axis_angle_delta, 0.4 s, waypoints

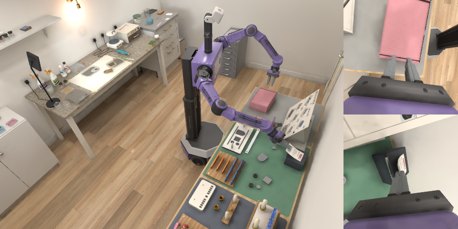R 740 -475 117, 82 -24 -53, 51 -15 85, 0. L 554 173 131, -10 -41 -91, -97 24 0, 27. Base. Camera 521 -1615 1461, -35 63 -70, 92 38 -11

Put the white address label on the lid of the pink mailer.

right position: 0.2 -0.1 6.9; rotation: 0.22 0.78 0.58 0.1; gripper: 0.0
left position: 0.0 0.0 0.0
